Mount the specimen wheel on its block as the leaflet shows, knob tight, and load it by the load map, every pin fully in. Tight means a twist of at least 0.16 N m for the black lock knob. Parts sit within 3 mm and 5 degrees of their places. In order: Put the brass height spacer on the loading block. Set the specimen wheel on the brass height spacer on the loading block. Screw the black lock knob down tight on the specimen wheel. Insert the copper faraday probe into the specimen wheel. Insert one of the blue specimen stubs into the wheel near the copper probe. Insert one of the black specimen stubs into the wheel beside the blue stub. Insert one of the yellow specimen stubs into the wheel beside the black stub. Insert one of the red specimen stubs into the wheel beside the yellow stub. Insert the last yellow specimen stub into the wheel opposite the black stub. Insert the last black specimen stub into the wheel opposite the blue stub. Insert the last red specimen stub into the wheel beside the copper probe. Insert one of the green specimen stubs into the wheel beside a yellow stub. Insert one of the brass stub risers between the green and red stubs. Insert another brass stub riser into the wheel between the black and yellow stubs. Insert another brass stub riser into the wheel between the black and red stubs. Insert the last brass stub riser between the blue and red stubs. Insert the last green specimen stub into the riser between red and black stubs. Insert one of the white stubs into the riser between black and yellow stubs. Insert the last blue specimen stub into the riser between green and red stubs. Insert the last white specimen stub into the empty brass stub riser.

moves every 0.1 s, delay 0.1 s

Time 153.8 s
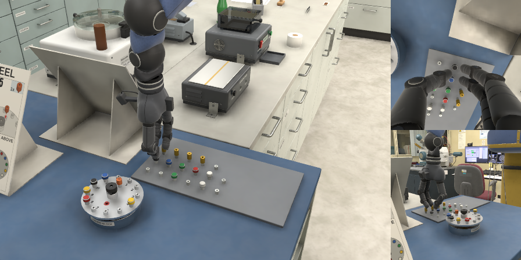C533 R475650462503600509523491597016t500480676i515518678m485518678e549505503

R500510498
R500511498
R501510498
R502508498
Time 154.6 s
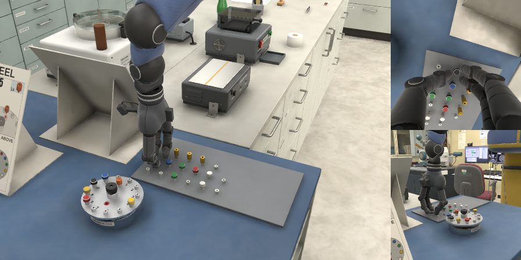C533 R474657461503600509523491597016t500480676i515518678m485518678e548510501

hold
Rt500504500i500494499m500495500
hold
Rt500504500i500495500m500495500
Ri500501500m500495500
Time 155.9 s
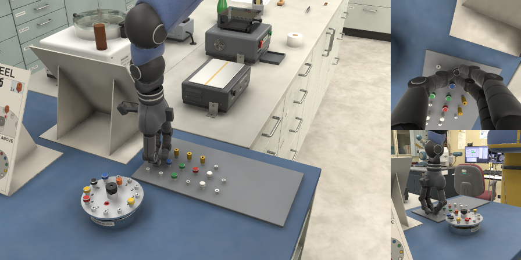C533 R474657461502600509523491597005t500485676i515515678m485509677e548510501

Ri500496499
hold
hold
R501494498
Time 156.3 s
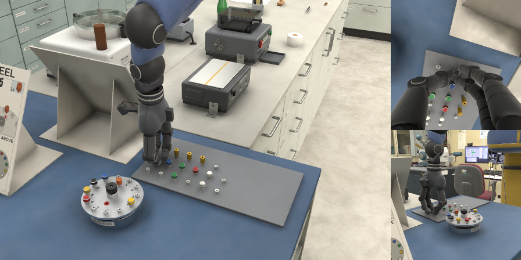C533 R474657461503600509523491597005t500485676i515515678m485509677e548510501

R500489498
R500482498
R500478496500502500500
R496472485500508500500
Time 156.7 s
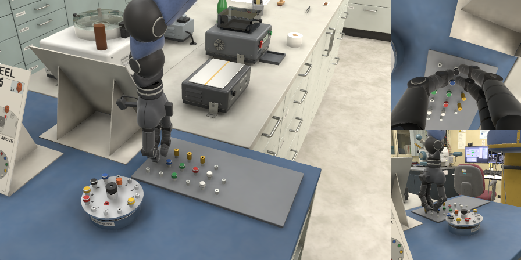C533 R474651461502600509525491597005t500485676i515515678m485509677e549506502

R490469471500514500500
R484470459501519499500
R481476452501522499500
R481484448500523499500
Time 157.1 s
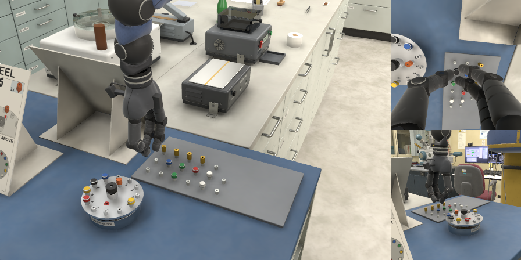C533 R469640448505600508544491589005t500485676i515515678m485509677e546503497

R481490448500523500500
R480494447501524500500
R480497447501524500500
R481499445500523500500e482512445
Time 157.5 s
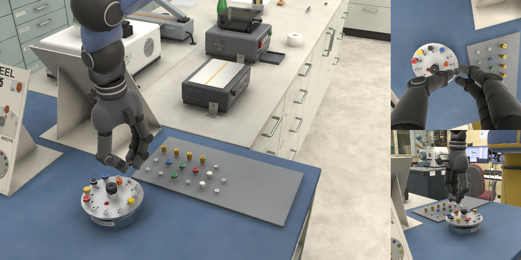C533 R461637427508599506572490568005t500485676i515515678m485509677e538508480

R481500448500522501500e485506445
R484506456501518501500
R488513466500513501500
R494515481500507501500
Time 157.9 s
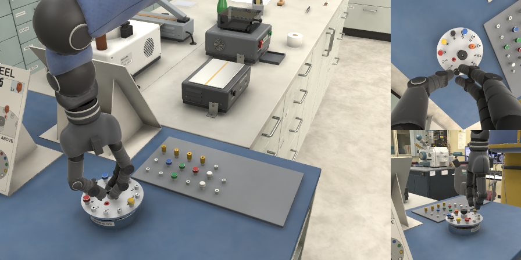C533 R453639406510599504589490544005t500485676i515514678m485509677e532512458

R498511494
R501507500
hold
hold
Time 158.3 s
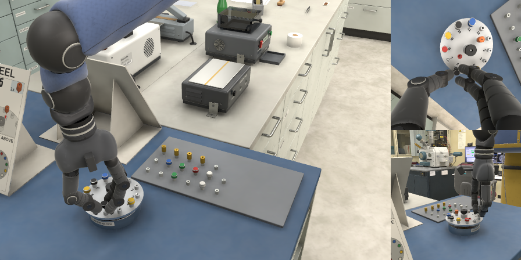C533 R452644404509600504591490541005t500485676i515514678m485509677e531517452

hold
hold
R501499499
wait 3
R501499499
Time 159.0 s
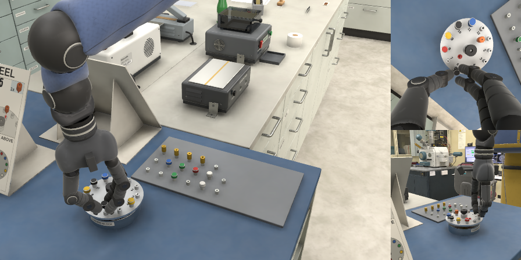C533 R452644404509600504591490541005t500485676i515514678m485509677e531517452

R501500500
R502501500
R501502499
R501503499
R501504499
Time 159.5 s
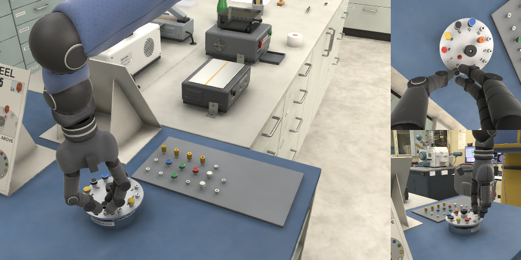C533 R452645404509600504591490541005t500485676i515514678m485509677e531518452

R501504499
R501504499
R501503499
R501502499
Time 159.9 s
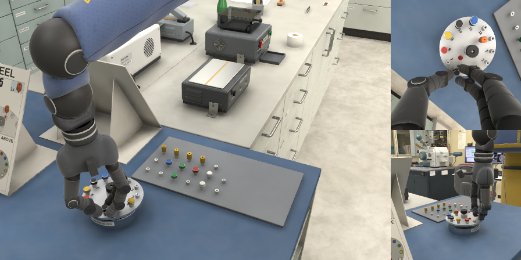C533 R452647404509600504591490541005t500485676i515514678m485509677e531519452

hold
hold
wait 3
R502499499
Ri500496498
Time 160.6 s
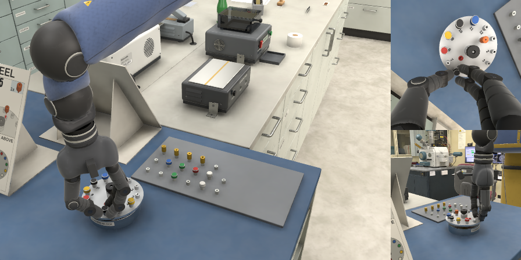C533 R452648404509600504591490541005t500485676i515514678m485509677e531520452

hold
hold
Rt500501500i500498499
Rt500501500i500500501
Rt500498500i500502500m500502500
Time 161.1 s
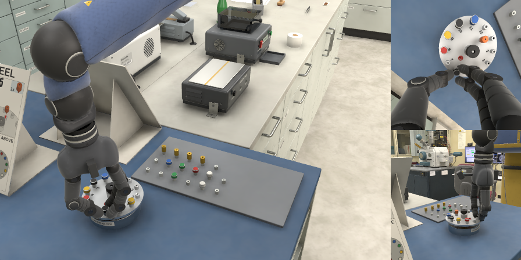C533 R452648404509600504591491541005t500485676i515514678m485509677e531520452

Rt500497500i500503500m500503500
Rt500496500i500503500m500504500
Rm500504500
R501499499t500499500i500501500m500506501
